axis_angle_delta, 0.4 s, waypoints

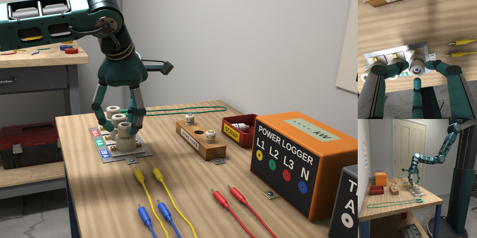R 514 114 67, 0 0 -100, -48 -88 0, 43, tips 0 -30 152, 25 15 152, -26 15 153. Base. Camera 502 -589 347, 17 92 -36, 98 -17 3

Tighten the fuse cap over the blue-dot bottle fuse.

position: 0.2 0.0 0.1; rotation: 0.00 0.00 1.00 52.9; thumb: 0.0 -0.1 0.0; index: 0.0 0.0 0.0; middle: 0.0 0.0 0.0
